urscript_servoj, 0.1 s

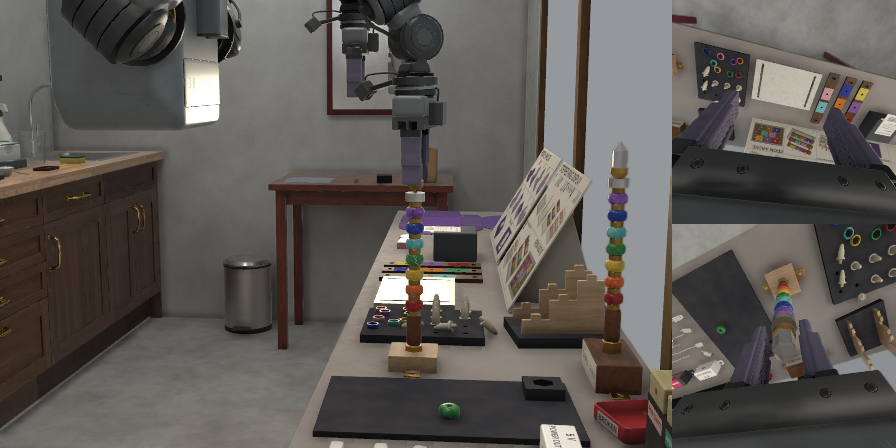R joints 136 -5 -133 108 -34 31 -145, 415 20 1106, 1 1 -100, 24 97 1, 34. L joints 17 131 -8 130 -71 37 127, 295 445 1233, 0 0 -100, 0 100 0, 94. Torso joints 655. Base. Camera 409 -1334 1242, -9 98 -15, 100 9 0
servoj([2.3719, -0.0795, -2.3150, 1.8790, -0.5869, 0.5446, -2.5340]) # right
rq_move(164) # right
servoj([0.3006, 2.2922, -0.1400, 2.2654, -1.2434, 0.6539, 2.2125]) # left
rq_move(0) # left
set_torso([0.655])
set_base([0.000, 0.000, 0.0000])

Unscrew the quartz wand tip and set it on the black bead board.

servoj([2.3158, -0.0417, -2.2497, 1.8638, -0.6995, 0.5288, -2.1208]) # right
set_base([0.000, 0.000, -0.0005])
